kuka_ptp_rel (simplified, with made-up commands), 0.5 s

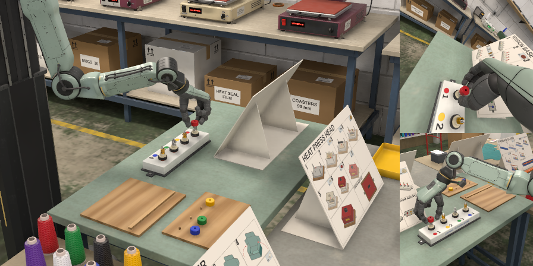R joints -31 5 99 24 -76 -42, 452 335 97, 0 0 -100, 29 96 0, 31, tips 19 31 149, 31 81 150, 8 81 150, -13 48 79. Torso joints 836. Base. Camera 1587 -1248 988, -52 74 -43, 82 57 -2

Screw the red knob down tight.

PTP_REL {A1 2.54, A2 13.14, A3 -17.97, A4 11.66, A5 -20.78, A6 -41.50}
